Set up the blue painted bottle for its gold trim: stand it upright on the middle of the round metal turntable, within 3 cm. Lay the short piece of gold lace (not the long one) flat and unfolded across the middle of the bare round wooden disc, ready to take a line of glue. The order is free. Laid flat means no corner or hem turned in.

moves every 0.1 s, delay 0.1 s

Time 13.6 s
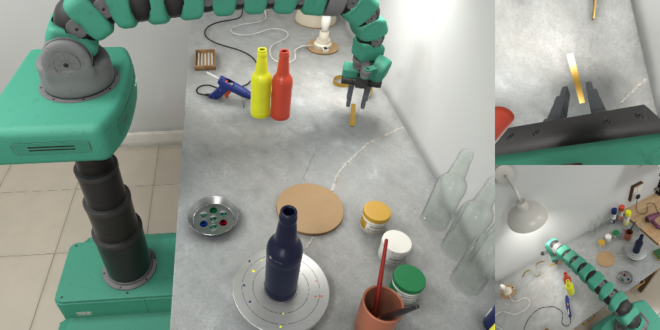C542 R581675503500600500597500477032e527584490

R499515500
R500508500
R500506500
R499504500
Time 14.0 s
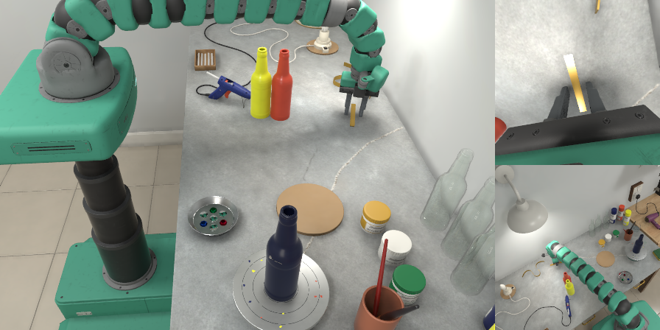C542 R581683503500600500597500477032e528590490

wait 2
R499500501
R499499501
hold
R499499501500500500483
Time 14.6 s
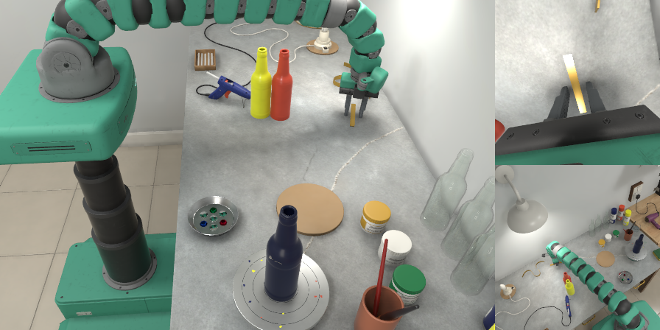C542 R581683503500600500597500476032e528591490

hold
hold
R500498499500500500505
hold
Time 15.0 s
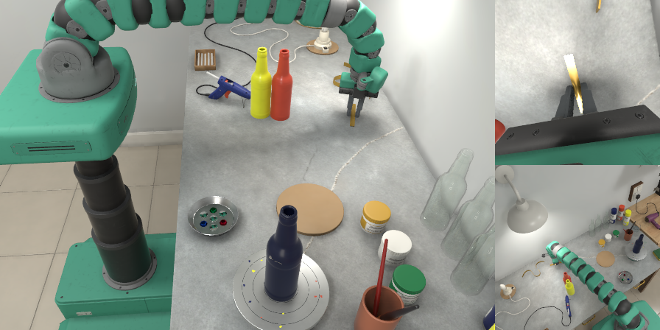C542 R581683503500600500597500476015e528590490

R500498500
hold
hold
R499498500500500500497
hold
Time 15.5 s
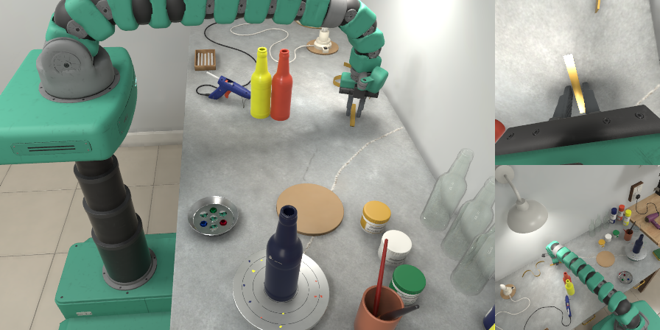C542 R581683503500600500597500476020e528591490

hold
hold
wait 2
R499494500
R499488500
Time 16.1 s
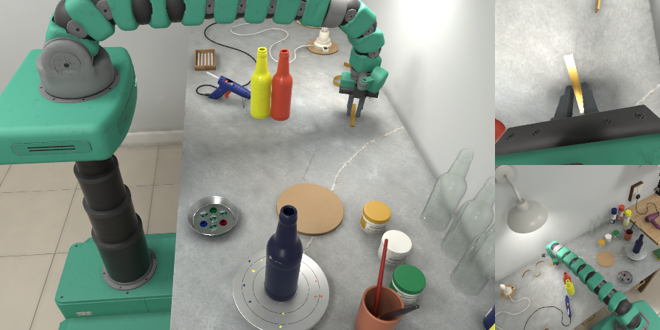C542 R581683503500600500597500476017e528591490

R500479500
R500474500
R499477500
R499485500
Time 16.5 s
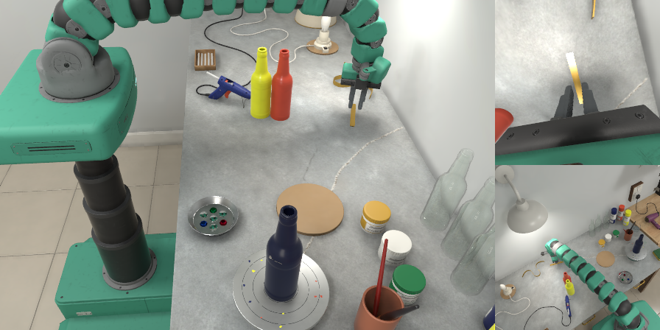C542 R581676503501600500597499476017e527584490

R499492500
hold
hold
hold
R497494495
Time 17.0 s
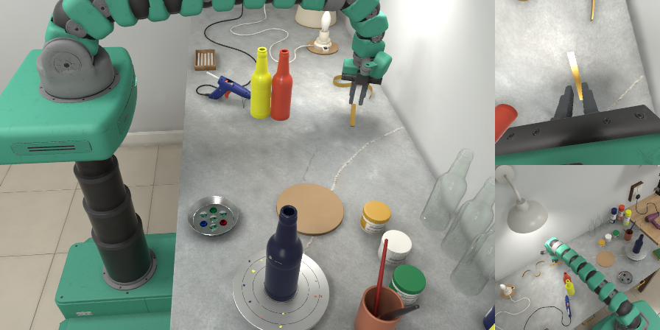C542 R581672503500600500597500476017e527581490

R494490489
R489484476
R484482466
R479482456
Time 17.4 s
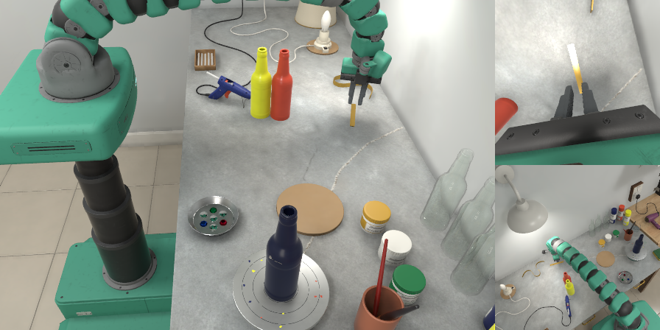C542 R579669498501600500597499476017e526574487

R478483452
R477485449
R476488448
R477490449
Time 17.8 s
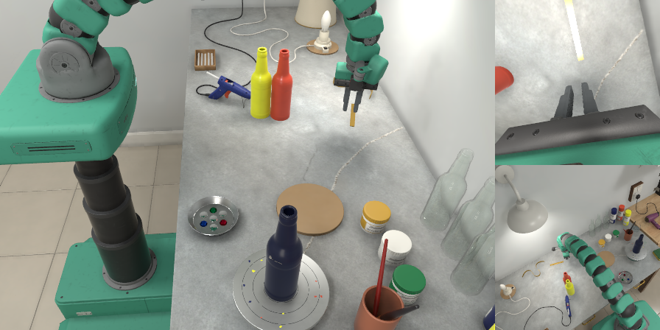C542 R569663479501600501597499476017e521559474

R476494448
R476496448
R476499448
R476502448
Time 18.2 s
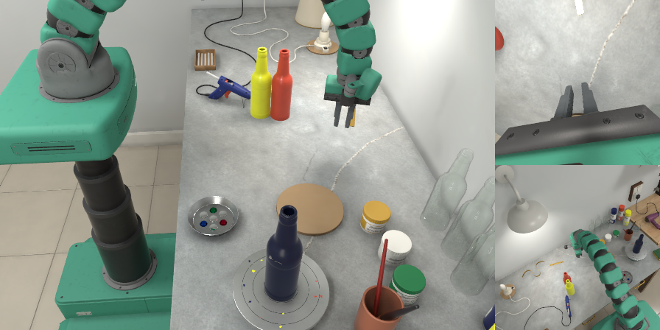C542 R560660457501600501597499476017e515551457

R476503448
R477506449
R476510450
R477514451
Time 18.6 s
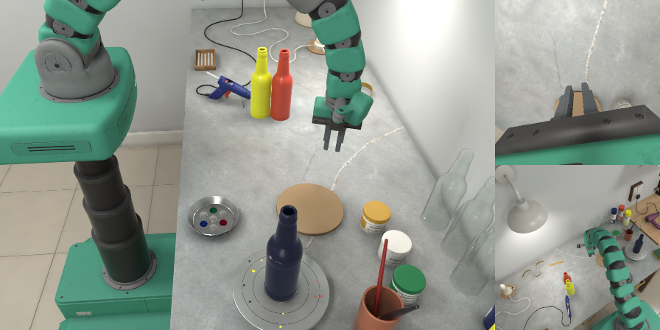C542 R550662435501600501597499477017e510549440

R479517453
R481520459
R484521467
R488519476
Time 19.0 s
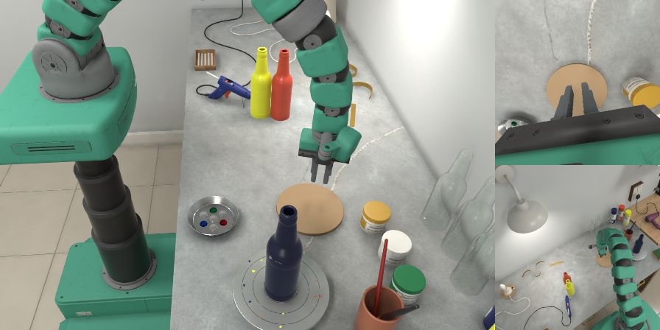C542 R541670416500600501597500477017e506554423

R492516484
R496512491
R498509496
R498507498
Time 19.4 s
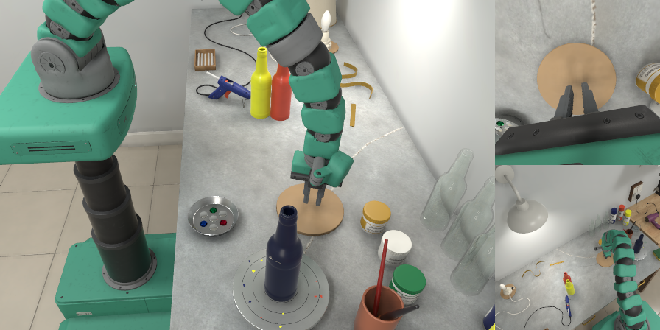C542 R537677408500600501597500476017e505560417

R498506498
hold
hold
hold
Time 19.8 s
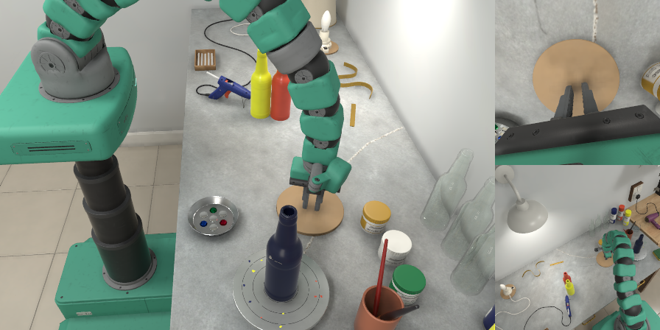C542 R536680407500600500597500477017e505562416

R500493502
R502486506
R506477515
R511471525
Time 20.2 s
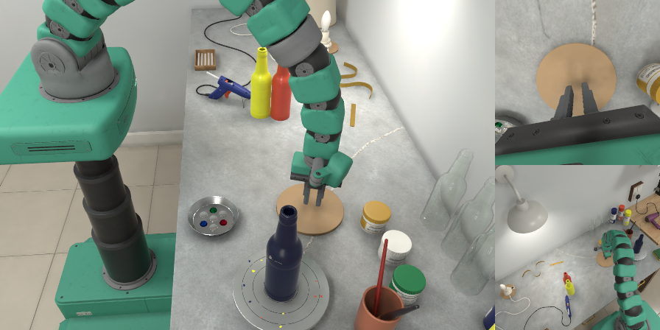C542 R537677409500600500597500477017e505560417

R515468534
R518470539
R519474543
R520477545500500500510
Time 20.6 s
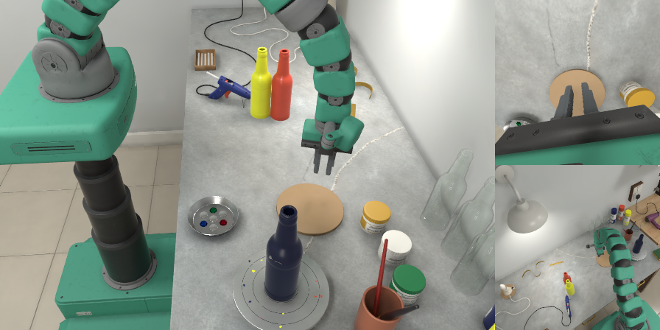C542 R544664424500600500597500477017e507550429

R521480546500500500500
R521483547501500500515
R521487547501500500500
R521491548
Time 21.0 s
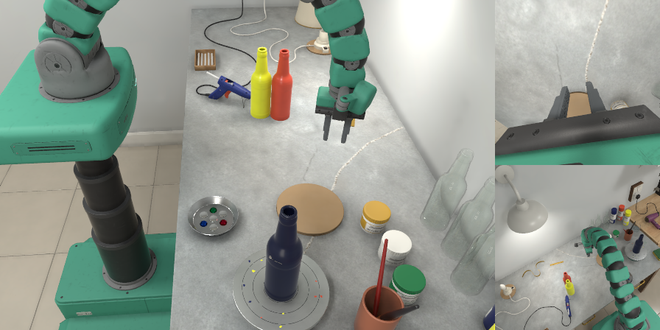C542 R554656444500600500597500476032e511546445

R521494548
R522497549
R522500549
R522503549
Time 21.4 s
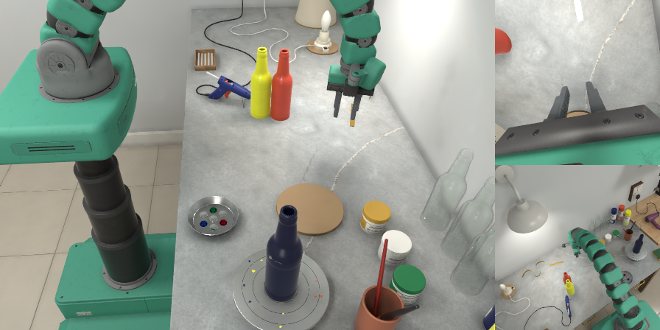C542 R562655462500600500597500477032e516549462

R521509547
R521511547
R521515545
R519520544
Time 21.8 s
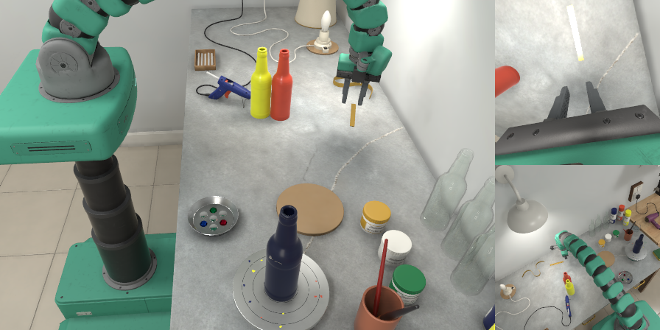C542 R573659485499600500597501476032e522558477

R517523539
R515523533
R510520522
R506514511
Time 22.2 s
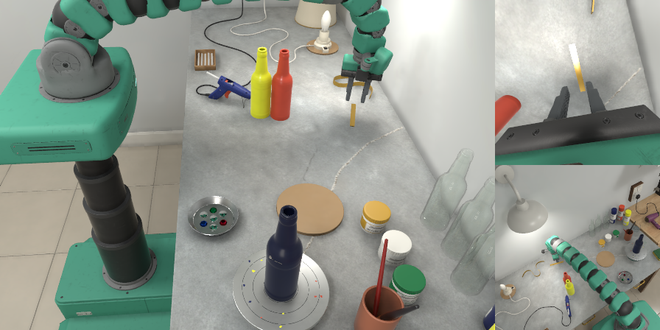C542 R579668500499600499597501477032e526575488

R502506503
R501500500
hold
hold
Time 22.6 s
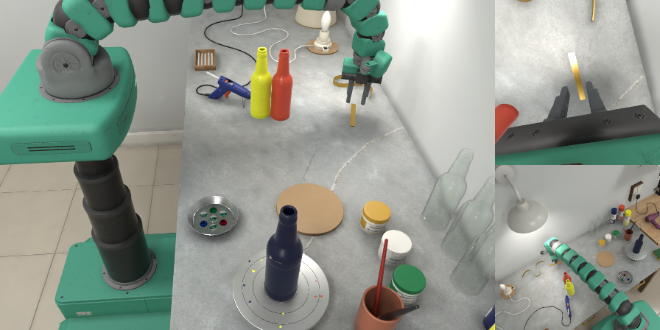C542 R581672503500600500597500476032e527581490

hold
hold
R500498498
hold
hold
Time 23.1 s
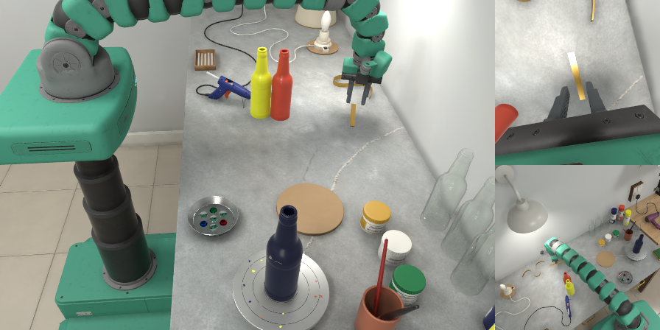C542 R581672503500600500597500476032e527581490

hold
R499503500500500500497
R499508500500500500493
R499514500
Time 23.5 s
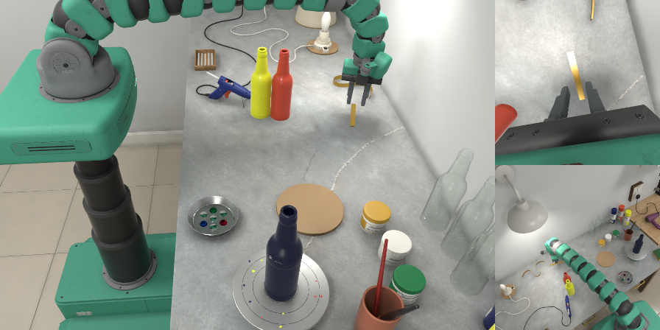C542 R581673503500600500597500476025e527581490

R499518500
R499518500
R500515500
R500509500
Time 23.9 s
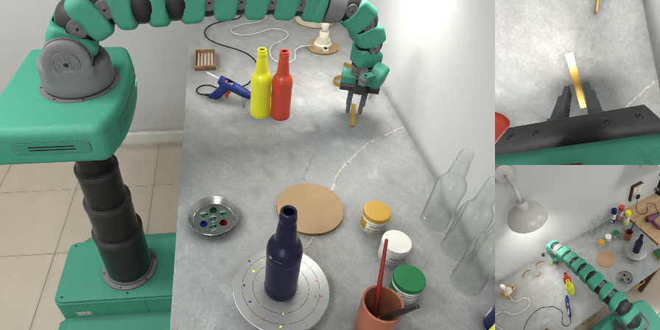C542 R581681503500600500597500476025e528588490

R499505500
R499501500
hold
hold
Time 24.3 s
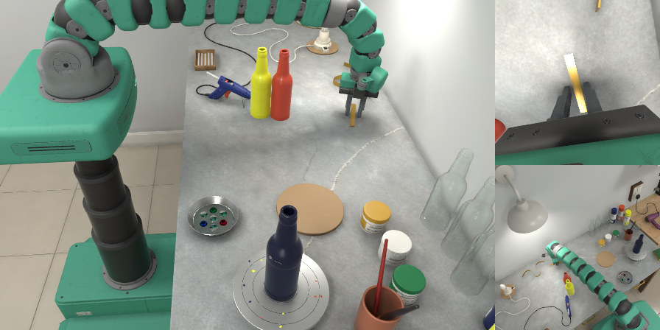C542 R581683503500600500597500476025e528591490

hold
R499499500500500500489
hold
hold
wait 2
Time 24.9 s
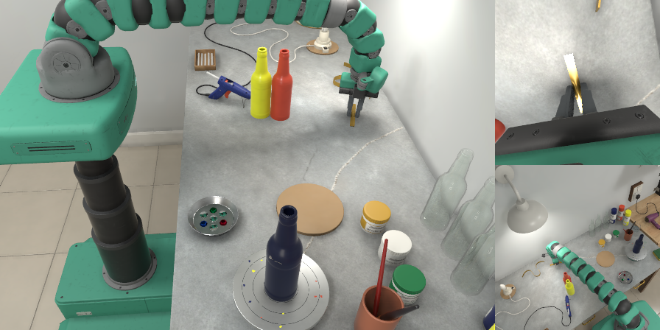C542 R581683503500600500597500476014e528591490

hold
hold
hold
R500499501
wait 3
R498494500
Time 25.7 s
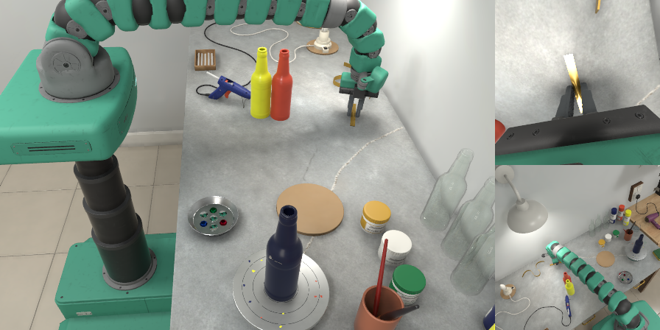C542 R581683503500600500597500476014e528591490

R498488500
R499478500
R501473500
R500476500
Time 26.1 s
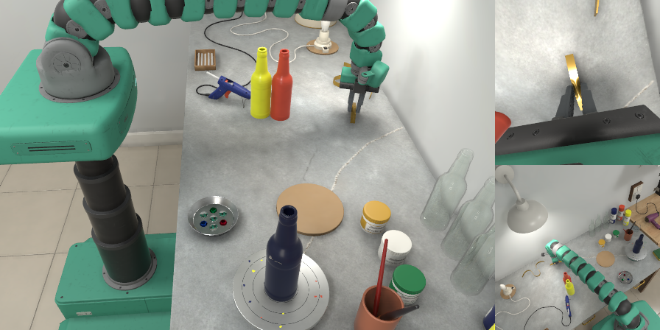C542 R581677503500600500597500476014e527586490

R499485500
R499492500
hold
hold
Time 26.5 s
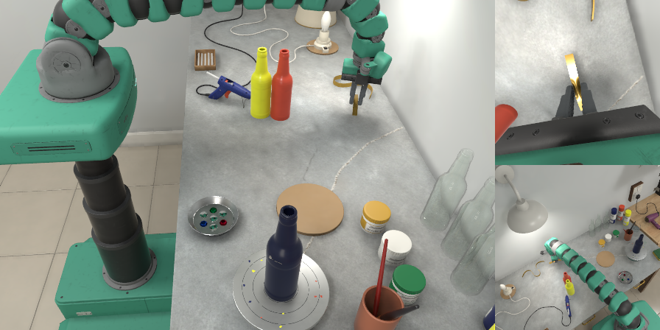C542 R581672503500600500597500476014e527581490

R497494495
R494489488
R489484476
R484482466
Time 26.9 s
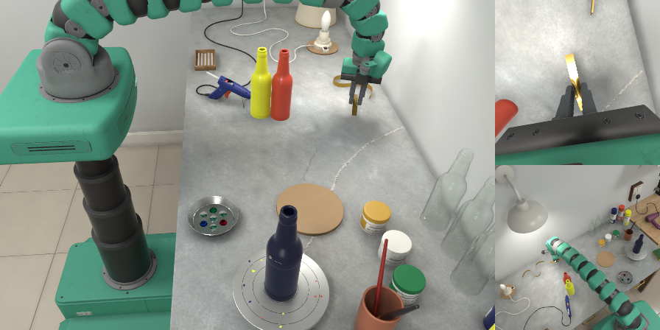C542 R579670500500600500597500476014e526577489

R479482457
R478483453
R477485450
R476488449
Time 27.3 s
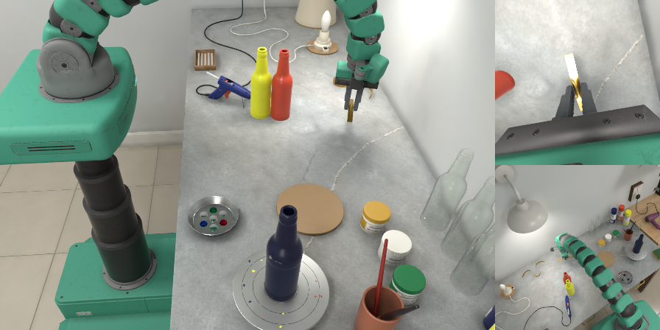C542 R571663481501600500597499476014e522562477

R477490449
R477494448
R477496448
R476499449
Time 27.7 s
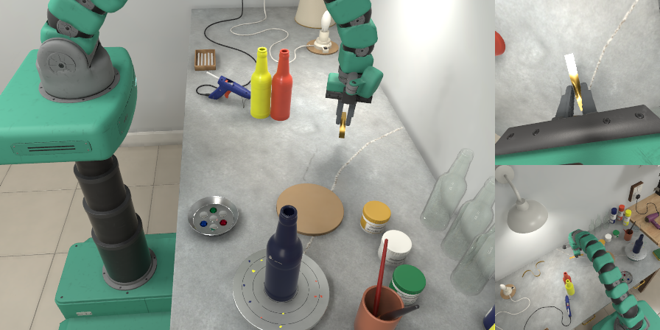C542 R561660460501600501597499476014e517552461

R476502448
R476503449
R478506449
R476510450
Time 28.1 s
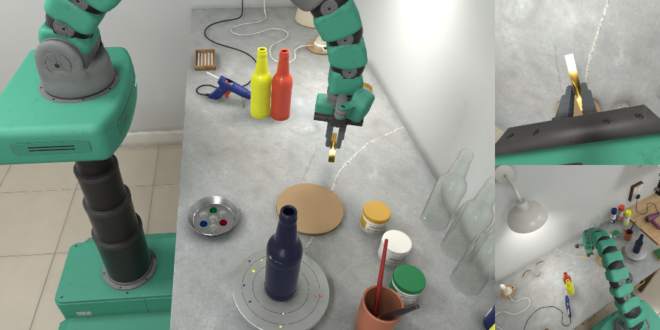C542 R551661438501600500597499477014e512549444

R476514451
R479517453
R482520459
R484521467
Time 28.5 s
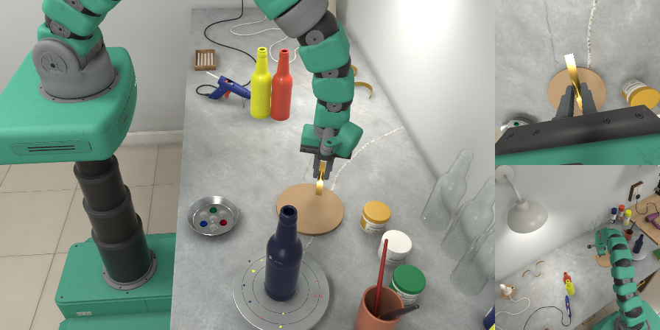C542 R542669418500600501597500477014e507552427

R488519477
R492516484
R496512491
R498508495
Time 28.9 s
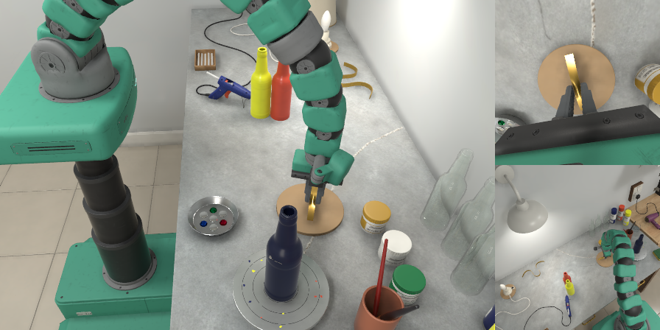C542 R537677408500600500597500477014e505559418

R498507498
R498506498
R499503499
hold
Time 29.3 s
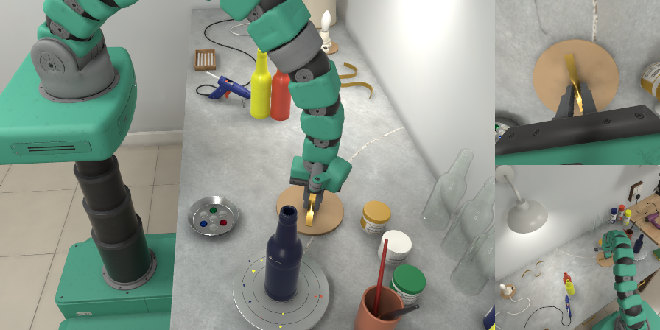C542 R536680407500600500597500477014e506562416

hold
R499499500500500500518
hold
hold
hold
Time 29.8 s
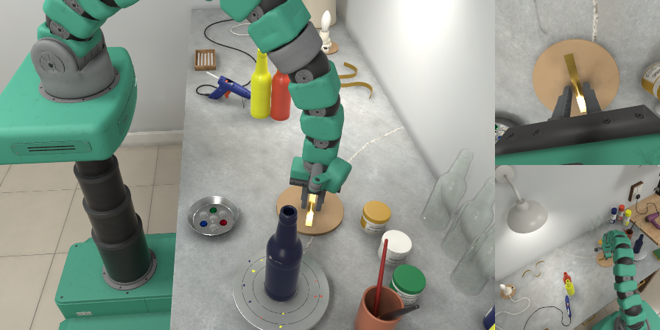C542 R536680407500600500597500477032e506562416

R500498500
R500494500
R499488500
R499480500500500500503
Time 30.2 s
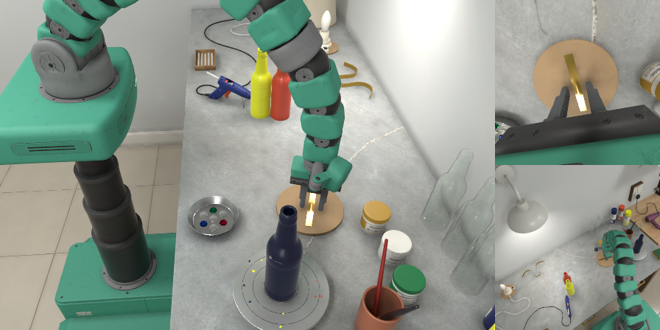C542 R537679407500600500597500477032e506562416

R499472500500500500510
R500463500
R500458499500500500506
R499460500
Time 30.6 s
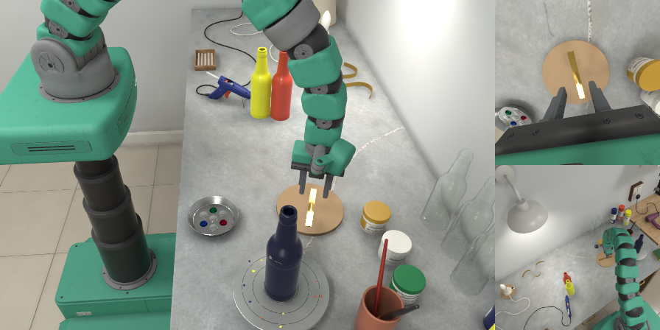C542 R537666407501600500597499477048e502552417

R499466501
R500475501
R499484500
hold
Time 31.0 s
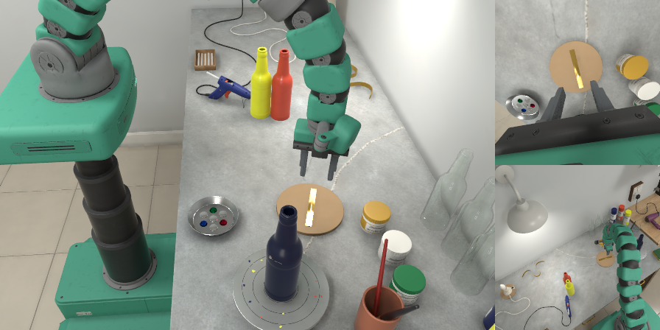C542 R537654407501600500597499477048e498541418

R499497500
hold
hold
hold
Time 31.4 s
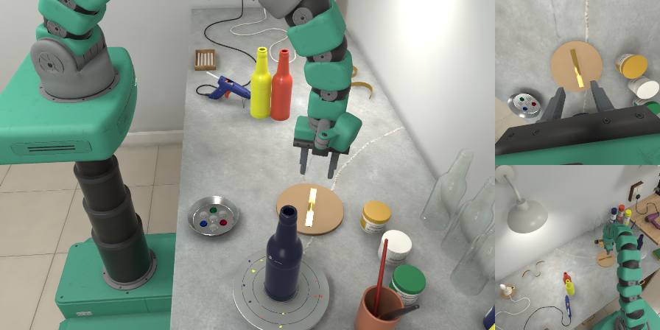C542 R537653407500600500597500477048e498540418

hold
hold
hold
hold
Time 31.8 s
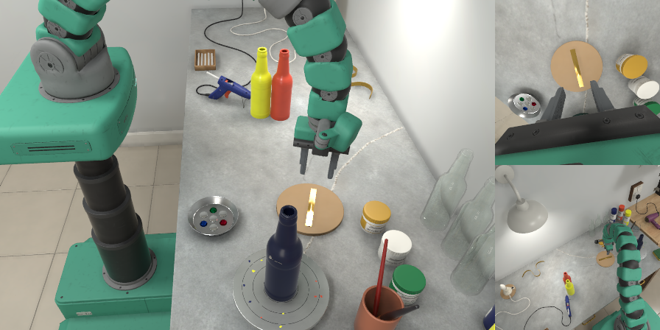C542 R537653407500600500597500477048e498540418

hold
hold
hold
hold
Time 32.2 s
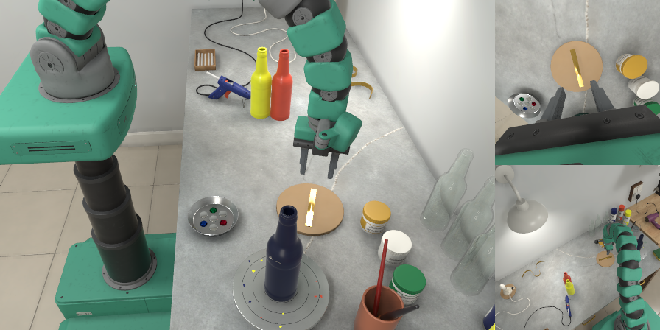C542 R537653407500600500597500477048e498540418

done
